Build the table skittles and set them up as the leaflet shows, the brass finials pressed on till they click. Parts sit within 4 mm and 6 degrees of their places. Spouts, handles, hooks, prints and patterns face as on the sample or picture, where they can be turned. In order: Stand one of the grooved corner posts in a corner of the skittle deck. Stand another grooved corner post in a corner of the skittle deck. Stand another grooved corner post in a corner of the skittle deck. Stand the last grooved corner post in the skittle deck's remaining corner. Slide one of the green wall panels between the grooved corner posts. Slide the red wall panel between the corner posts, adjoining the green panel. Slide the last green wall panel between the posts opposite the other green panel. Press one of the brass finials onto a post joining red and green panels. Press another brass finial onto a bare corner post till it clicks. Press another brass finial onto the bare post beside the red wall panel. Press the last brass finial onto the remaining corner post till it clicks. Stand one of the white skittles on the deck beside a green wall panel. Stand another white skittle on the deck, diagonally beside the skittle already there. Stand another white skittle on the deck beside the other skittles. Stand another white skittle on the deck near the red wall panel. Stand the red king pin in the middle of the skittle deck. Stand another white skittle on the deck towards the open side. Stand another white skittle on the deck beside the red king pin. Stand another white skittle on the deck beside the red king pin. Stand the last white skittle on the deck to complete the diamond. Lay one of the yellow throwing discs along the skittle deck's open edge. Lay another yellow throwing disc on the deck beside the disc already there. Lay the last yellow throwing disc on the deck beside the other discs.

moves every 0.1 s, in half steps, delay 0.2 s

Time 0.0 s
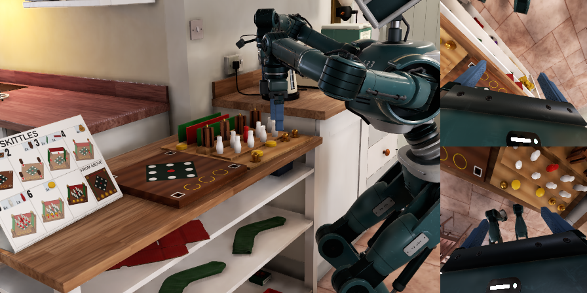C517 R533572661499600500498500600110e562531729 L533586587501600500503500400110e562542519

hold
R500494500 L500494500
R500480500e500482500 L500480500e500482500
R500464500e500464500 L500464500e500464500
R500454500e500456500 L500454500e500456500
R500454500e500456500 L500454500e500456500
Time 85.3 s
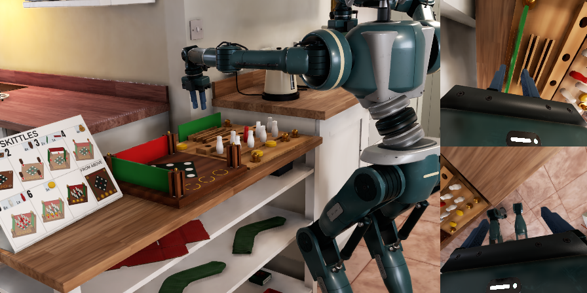C517 R612559745500600501588500547110e686518749 L471608738508599510578499437033e502550666

L499554502
L500550500
L500542500
L500530500
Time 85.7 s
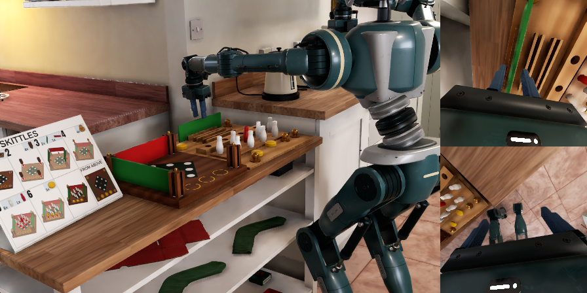C517 R612559745500600501588500547110e686518749 L471620738509599509578499437033e504556668

L500522500
hold
L500504500
hold
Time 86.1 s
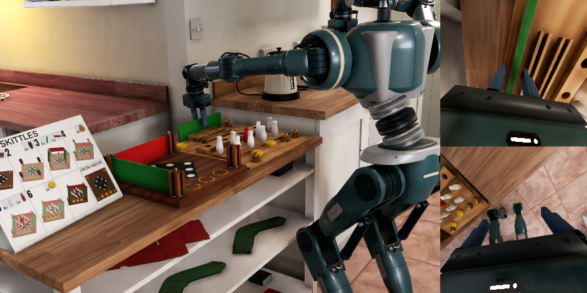C517 R612559745500600501588500547110e686518749 L471625737509599509578499437033e505558669

L500500500
hold
hold
L500500500501500498467
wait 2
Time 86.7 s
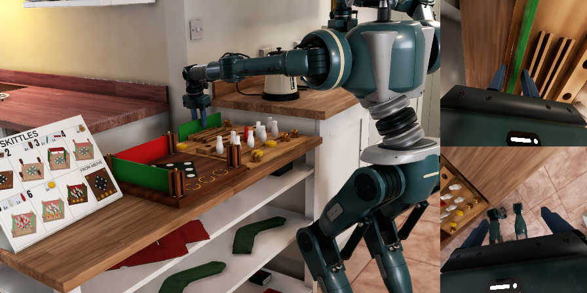C517 R612559745500600501588500548110e686518749 L471626738509599510578499437033e505558669

hold
hold
hold
L500494500
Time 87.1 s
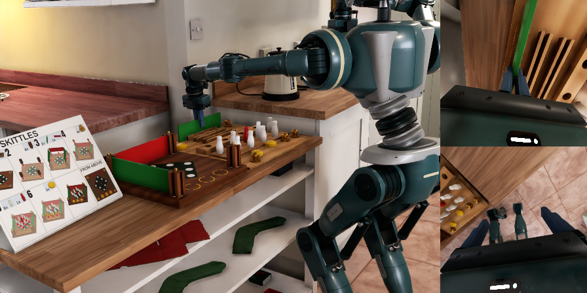C517 R612559745500600501588500548110e686518749 L471626738509599510578499437008e505558669

L500484500
L500468500
L500454500
L500450496500504500500
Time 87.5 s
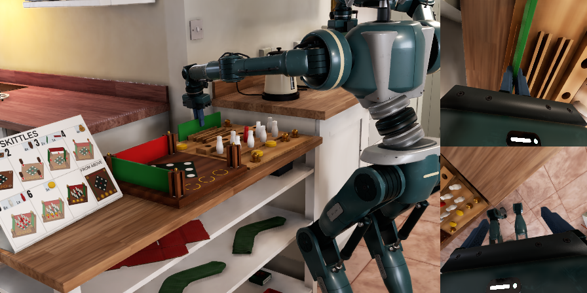C517 R612559745500600501588500548110e686518749 L471625738509599510578499437007e505558669

L500458488500510500500
L502458478500520500500
L501446463500530500500
L502438450500536500500
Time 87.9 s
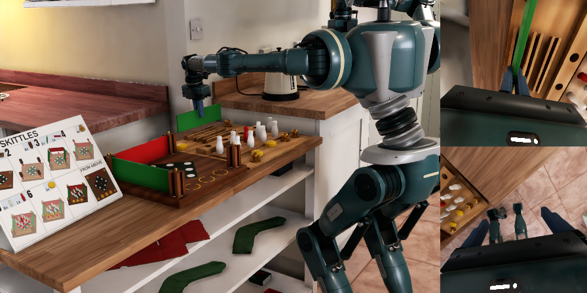C517 R612559745500600501588500547110e686518749 L471614736510599509574499433007e501552664

L503442441500538500500
L504450435500538500500e473474435
L504458430500536500500e477476428
L505466426498536499500
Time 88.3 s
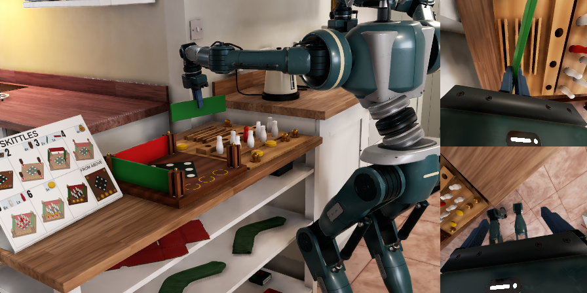C517 R612559745500600501588500548110e686518749 L472603726511599507556500417007e496547654

L504472423498538499500
L503480420500538500500
L503488418500536500500
L503492418498536499500
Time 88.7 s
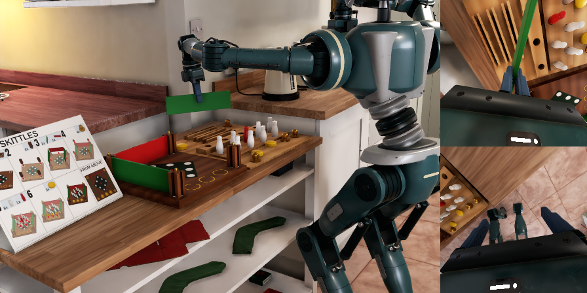C517 R612559745500600501588500547110e686518749 L473594708513599503527500404007e491543633

L504496419498538499500
L504500419500538500500
L503500418500536500500
L503500418498536499500
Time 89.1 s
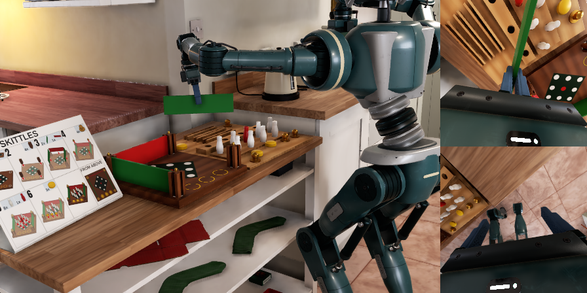C517 R612559745500600501588500548110e686518749 L474593690513599499498499400007e491545617

L503500418498538499500
L503502418500538500500
L501502419500536500500
L504504419498536499500
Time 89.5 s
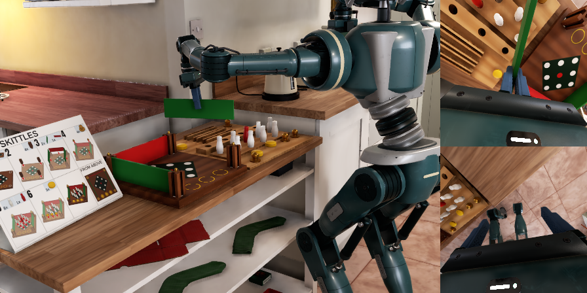C517 R612559745500600501588500548110e686518749 L475593671513599495470499405007e494547602

L503508420498536499500
L502512431500530500500
L501514452500516500500
L501510475
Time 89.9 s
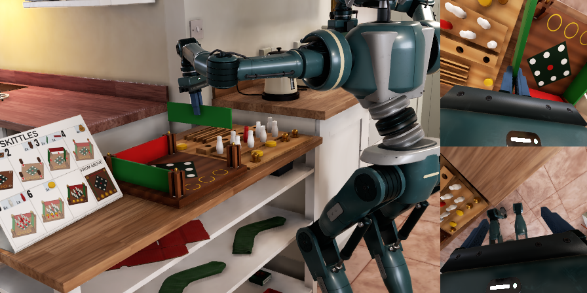C517 R612559745500600501588500547110e686518749 L476594656511599492448499415007e498548591

L501504491
hold
hold
hold
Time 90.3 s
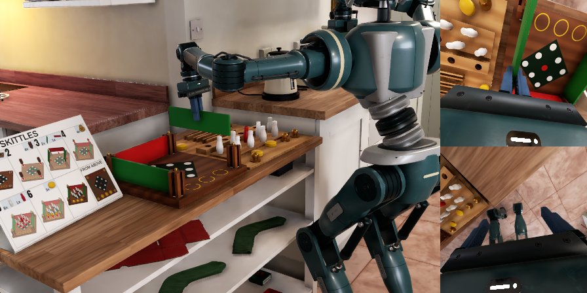C517 R612559745500600501588500547110e686518749 L476597649511599492442500419007e501548585

hold
L500518500
L500534500
L500532500
L500524500
L500518500
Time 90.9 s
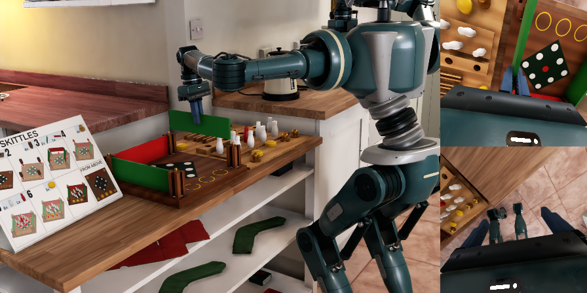C517 R612559745500600501588500548110e685518749 L476601649511599491442499419007e502549585

L500516500
hold
L500502500
hold
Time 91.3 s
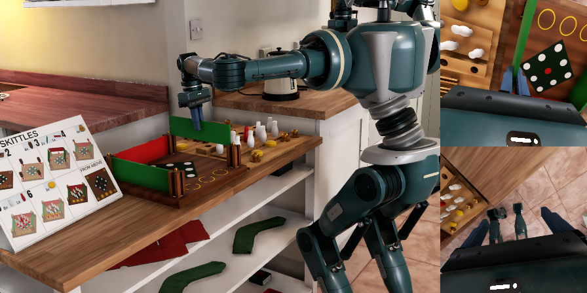C517 R612559745500600501588500548110e685518749 L476606649511599492442500419007e502549585

hold
L500512500
L500528500
L500542500
L500550500
